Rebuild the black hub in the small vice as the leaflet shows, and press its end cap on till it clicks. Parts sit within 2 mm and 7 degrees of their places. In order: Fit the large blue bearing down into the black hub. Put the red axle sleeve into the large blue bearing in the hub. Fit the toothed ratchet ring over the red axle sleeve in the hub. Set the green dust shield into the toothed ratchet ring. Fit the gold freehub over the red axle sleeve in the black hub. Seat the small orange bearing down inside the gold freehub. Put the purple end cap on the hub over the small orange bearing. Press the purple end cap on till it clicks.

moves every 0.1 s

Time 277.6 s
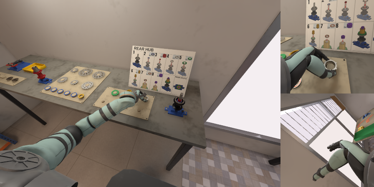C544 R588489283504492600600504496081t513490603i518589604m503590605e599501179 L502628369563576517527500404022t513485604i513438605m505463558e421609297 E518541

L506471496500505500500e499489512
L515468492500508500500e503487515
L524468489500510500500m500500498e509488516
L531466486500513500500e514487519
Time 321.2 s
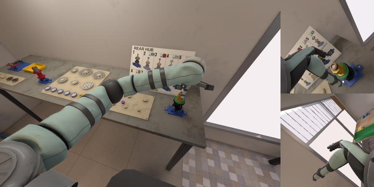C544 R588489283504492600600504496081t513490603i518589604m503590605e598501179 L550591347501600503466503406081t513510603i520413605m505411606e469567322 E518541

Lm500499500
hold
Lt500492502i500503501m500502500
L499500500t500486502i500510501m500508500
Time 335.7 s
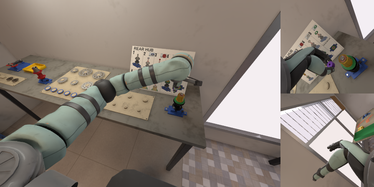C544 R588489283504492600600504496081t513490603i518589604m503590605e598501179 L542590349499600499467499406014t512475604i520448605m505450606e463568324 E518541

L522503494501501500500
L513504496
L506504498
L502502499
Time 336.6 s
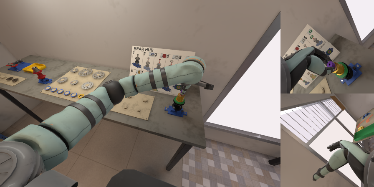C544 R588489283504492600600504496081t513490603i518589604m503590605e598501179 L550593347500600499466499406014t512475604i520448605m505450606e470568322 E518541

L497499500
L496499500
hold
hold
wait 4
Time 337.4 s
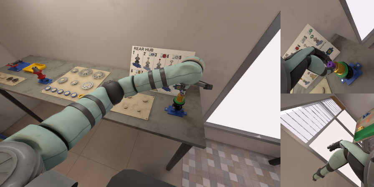C544 R588489283504492600600504496081t513490603i518589604m503590605e598501179 L549593347500600499466499406014t512475604i520448605m505450606e469568322 E518541

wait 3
L499500500
L499502500
L498502499
L498502499
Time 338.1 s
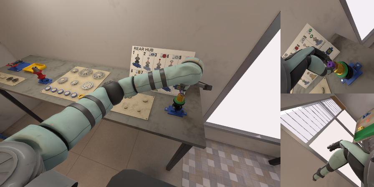C544 R588489283504492600600504496081t513490603i518589604m503590605e598501179 L549594348500600499466499406014t512475604i520448605m505450606e469569322 E518541

L499502499
L499502499
L499502500
hold
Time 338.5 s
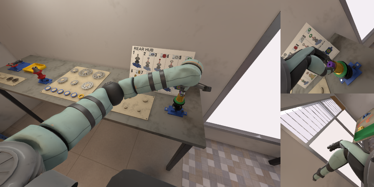C544 R588489283504492600600504496081t513490603i518589604m503590605e598501179 L549595348500600499466499406014t512475604i520448605m505450606e469570321 E518541

hold
hold
Lt500491497i499505498m500504498
L498497500t500499500i500500501m500501500
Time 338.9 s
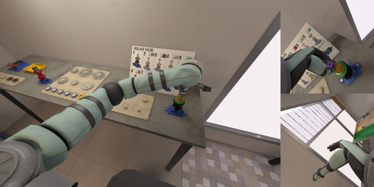C544 R588489283504492600600504496081t513490603i518589604m503590605e598501179 L550595348500600499466499406014t512476604i520448605m505450606e469570322 E518541

L498495499501500500500t500501500i500499500m500499500
L499493497502500499500t500501500i500498500m500498500
L499492497503500499500t500501500i500498500m500498500
L498492497503500499500t500502500i500497500m500497500
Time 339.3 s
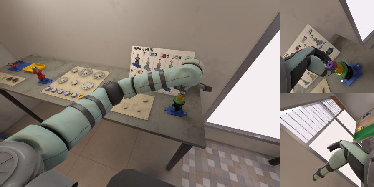C544 R588489283504492600600504496081t513490603i518589604m503590605e598501179 L549593347500600502466502406019t512478605i520446606m505448606e468569322 E518541

L498494498t500503500i500496500m500493500
Lt500502500m500495500
Lt501500500m500497499
hold
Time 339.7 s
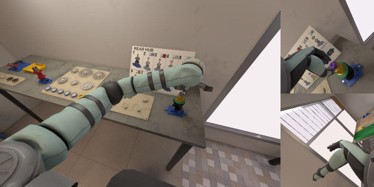C544 R588489283504492600600504496081t513490603i518589604m503590605e598501179 L549592347501600503466503406025t512480605i520442606m505442606e468569322 E518541

Lt500495500i500504500m501504500
Lt500493500i500506500m501505500
Li500506500m500505500
Lt500495500i500507500m500506500
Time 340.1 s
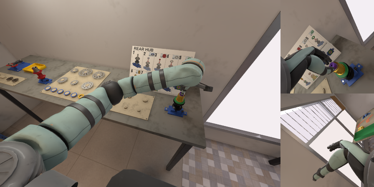C544 R588489283504492600600504496081t513490603i518589604m503590605e598501179 L549592347501600503466503406014t513474605i520447606m505447605e468569322 E518541

Lt500495500i500506500m500506500
Lt500495499i500504499m500503499
Lt502479492i498511496m499510495
Lt500495499i500503499m500503499
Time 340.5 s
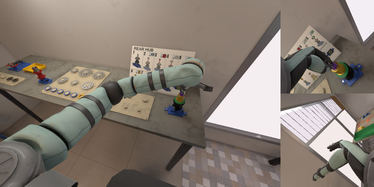C544 R588489283504492600600504496081t513490603i518589604m503590605e598501179 L549592347501600503466503406000t513462602i519455604m505455603e468569322 E518541

Lt502484493i499508497m499508497
L499500499t501493497i499505498m500503499
L499502499t500506502i500497501m500497502
L498504499
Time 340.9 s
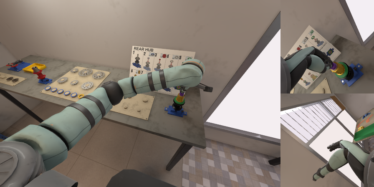C544 R588489283504492600600504496081t513490603i518589604m503590605e598501179 L550593347501600503466504406000t513463602i519456604m505455604e468569322 E518541

L498506499i501497501
L498509500t500507502i501497501
L499512501t500508502i501497501
L499514501t500508503i501496502m501498501
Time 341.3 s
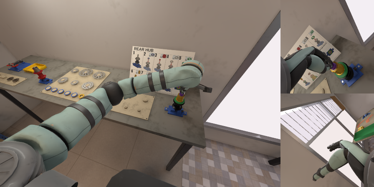C544 R588490284504491600600504496081t513490603i518589604m503590605e599501180 L550593348502600504466504406000t513464603i519456604m505455604e469570323 E518541

L498515501t500509503i501495502m501497502
L498517501t499510503i501494502
L499519501t499511503i501494502m500496502
Lt499513503i501493502
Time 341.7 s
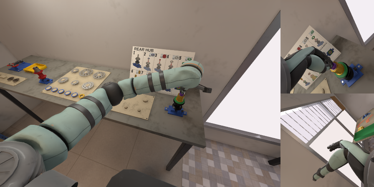C544 R588489284504491600600504496081t513490603i518589604m503590605e599501181 L550594348502600505466505406000t513463603i520455604m505454604e469570323 E518541

L499519502t499514504
L499515502t499515504m501496502
L499509501t499516504i502492503m501496503
L499503501t499518504m501496503
L498498501t499518504m500495503
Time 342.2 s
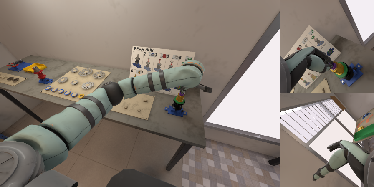C544 R588489284504492600600504496081t513490603i518589604m503590605e599501180 L550593347501600504466504406000t513466604i520453606m506453605e469570322 E518541

L498498500t499517503i501493502
Lt500497499i500497500
Lt500490498i499504499
Lt501489498i499505498
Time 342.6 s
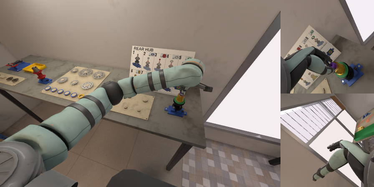C544 R588489283504492600600504496081t513490603i518589604m503590605e598501179 L549593347501600503466504406013t512475606i521448607m505450607e468569322 E518541

Li499504499m500499500
Li500502499m500500499
Lm500501500
Lt500504500i500496500m500497500
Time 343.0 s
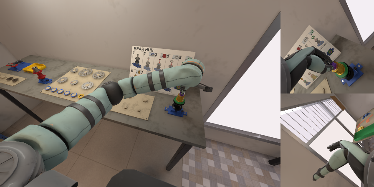C544 R588489283504492600600504496081t513490603i518589604m503590605e598501179 L549593347501600503466503406005t513469605i520453605m505451606e468569322 E518541

Lt500511499i500490500m500490499
Lt500511500i500490500m500486499
Li500493500m500490499
Lt500503500m500498500
